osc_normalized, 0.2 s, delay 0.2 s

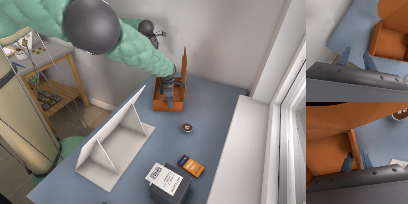R 792 -74 57, 9 -1 -100, -12 -99 0, 28. L 755 261 162, 34 -5 -94, -14 -99 0, 41. Base. Camera 695 -821 700, 1 77 -64, 100 -4 -4

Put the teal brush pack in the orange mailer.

[0.018, -0.176, 0.163, 0.001, 0.002, -0.035, 0.30, -0.001, 0.002, 0.000, 0.000, 0.000, 0.000, 0.26, 0.000, 0.000, 0.000]
